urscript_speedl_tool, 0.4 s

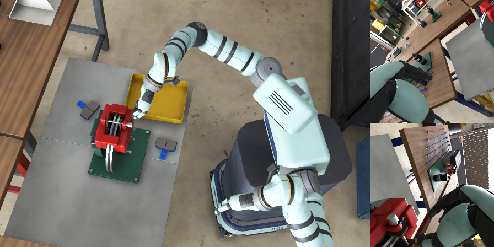R -80 1240 642, -50 86 9, -18 0 -98, 18, tips 12 18 104, 13 61 105, 5 37 62. L 223 1138 290, 0 100 0, 99 0 15, 81, tips 13 10 103, 18 -89 104, 3 -90 105. Base. Camera 1628, 6 90 43, 100 -7 0

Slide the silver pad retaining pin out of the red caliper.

speedl(in_tool([0.024, 0.020, 0.082, 0.00, 0.00, 0.00]), a=5) # right
rq_move(197) # right
set_thumb([0.000, 0.000, 0.000]) # right
set_index([0.000, 0.000, 0.000]) # right
set_middle([0.000, 0.000, 0.000]) # right
speedl(in_tool([0.000, 0.000, 0.000, 0.00, 0.00, 0.00]), a=5) # left
rq_move(0) # left
set_thumb([0.000, 0.000, 0.000]) # left
set_index([0.000, 0.000, 0.000]) # left
set_middle([0.000, 0.000, 0.000]) # left
set_base([0.000, 0.000, 0.000])
